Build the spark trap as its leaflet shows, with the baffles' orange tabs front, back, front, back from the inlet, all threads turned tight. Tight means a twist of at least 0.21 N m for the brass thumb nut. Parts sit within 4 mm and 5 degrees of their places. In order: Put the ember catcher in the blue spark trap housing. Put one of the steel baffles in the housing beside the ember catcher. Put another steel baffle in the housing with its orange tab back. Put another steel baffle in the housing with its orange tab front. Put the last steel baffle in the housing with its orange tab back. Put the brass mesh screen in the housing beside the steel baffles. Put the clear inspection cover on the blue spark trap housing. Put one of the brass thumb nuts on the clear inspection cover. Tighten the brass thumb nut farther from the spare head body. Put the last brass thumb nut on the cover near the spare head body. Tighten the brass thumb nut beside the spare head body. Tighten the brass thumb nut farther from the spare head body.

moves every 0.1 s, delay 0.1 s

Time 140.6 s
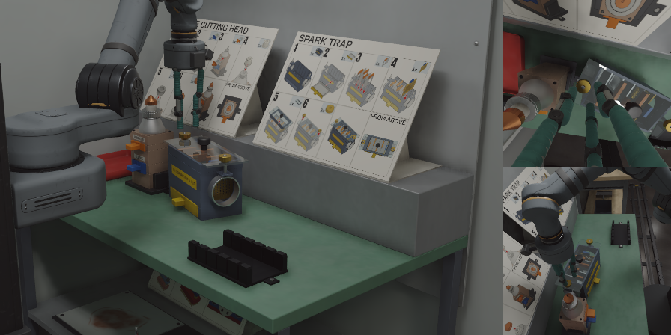C517 R461606714500600500599500516036e446518659

R514493474500473500500
R516496470500466500500
R517498469500461501500
R517498468499458501500
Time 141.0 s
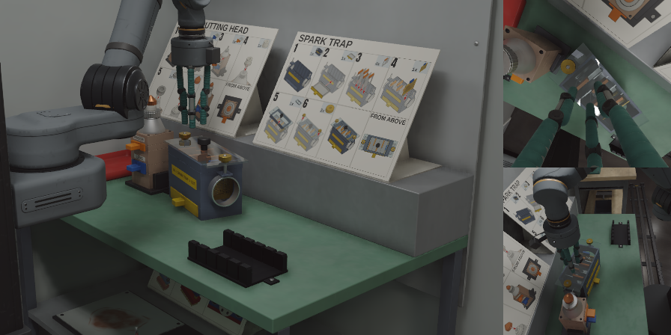C517 R468604702500600501580500560036e450512648

R517498468499456500500
R517498468500455500500e512493473
R517498468500455501500e513495473
R518498467499456501500
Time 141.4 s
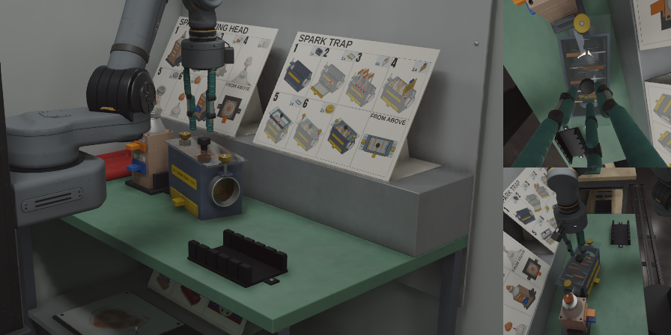C517 R475603688500600501526499597036e455509636

R518499467499457500500
R518501466500460500500
R518502466500468501500
R517503469499478501500
